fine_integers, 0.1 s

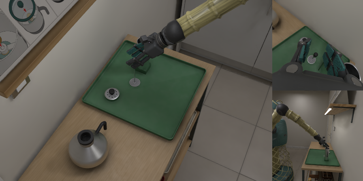R 945 -82 176, 60 41 -69, 57 -82 0, 48. Camera 382 655 1223, 35 -47 -81, -81 -59 -1
94488,-8210,17558,-25724,-8007,-11002,4841

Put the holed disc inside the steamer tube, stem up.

94514,-8235,17625,-25731,-8005,-11002,841
